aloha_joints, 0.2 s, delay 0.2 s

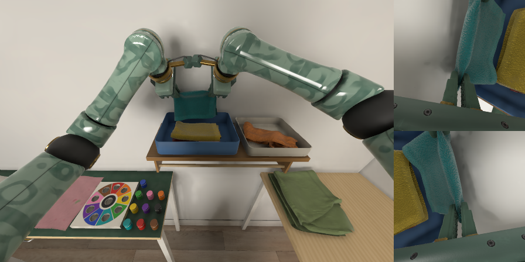R joints 104 21 -76 84 91 -92 -3, 620 -54 1327, 70 19 -69, 70 -1 71, 8. L joints 82 11 -39 85 80 -121 -9, 624 78 1322, 69 -19 -70, -71 0 -70, 8. Torso joints 432. Base. Head 0 34. Camera 126 0 1487, 82 0 -57, 0 -100 0
[1.423, 0.196, -0.686, 1.480, 1.390, -2.106, -0.153, 0.07, 1.816, 0.375, -1.331, 1.474, 1.588, -1.605, -0.055, 0.08, 0.432, 0.000, 0.000, 0.000, 0.001, 0.601]

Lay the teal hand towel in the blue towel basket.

[1.389, 0.226, -0.704, 1.571, 1.478, -2.186, -0.045, 0.04, 1.807, 0.407, -1.347, 1.563, 1.627, -1.638, 0.021, 0.04, 0.432, 0.000, 0.000, 0.001, 0.001, 0.602]
